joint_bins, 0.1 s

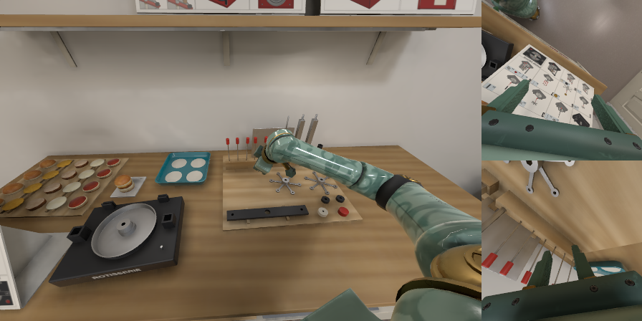R joints 51 52 -48 113 66 -94 34, 555 -287 1023, 63 -4 -78, -51 74 -44, 35. L joints 124 63 -95 50 149 -150 48, 449 601 1245, 0 0 -100, -1 100 0, 110. Torso joints 381. Base. Head -23 39. Camera 131 -33 1430, 72 -30 -63, -38 -92 0

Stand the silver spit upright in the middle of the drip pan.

123 131 134 125 123 132 146 82 128 128 128 128 128 128 128 255 128 128 128 128 128 128
